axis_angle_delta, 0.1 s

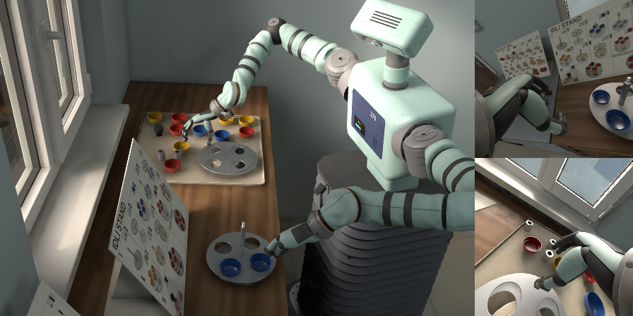R 519 -332 95, 17 21 -96, 91 -41 8, 66, tips 12 0 104, 18 79 105, 3 79 105. L 468 312 203, 10 -35 -93, -97 -24 -2, 27, tips 14 -12 90, 13 -66 91, 5 -36 62. Base. Camera 841 1094 1070, -25 -77 -58, -96 28 5

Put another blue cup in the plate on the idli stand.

right position: -1.3 -4.6 0.0; rotation: 0.10 0.06 -0.99 9.0; gripper: 6.6; thumb: 0.0 -0.1 0.0; index: 0.0 -0.1 0.0; middle: 0.0 -0.1 0.0
left position: 0.0 0.0 0.1; gripper: 2.7; thumb: 0.0 0.0 0.0; index: 0.0 0.0 0.0; middle: 0.0 0.0 0.0
base: 0.0 0.0 0.0
